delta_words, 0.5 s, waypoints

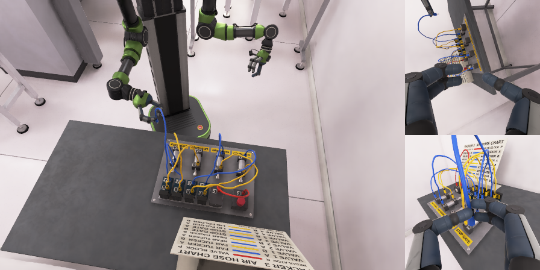R -186 845 578, 60 19 -78, -79 0 -61, 0, tips 0 -8 126, 12 6 134, -12 9 130. L 286 891 910, -53 38 -76, 40 90 17, 31, tips 0 24 129, 12 -24 130, -12 -24 130. Base. Camera 1073, 2 86 51, 100 -2 0

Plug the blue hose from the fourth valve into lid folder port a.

R right 152 down 10 near 15 tipnear 4 cw 7 tipright 3t500510494i500486489m500488493 L right 0 open 1t500500500i500500500m500500500 B500500500
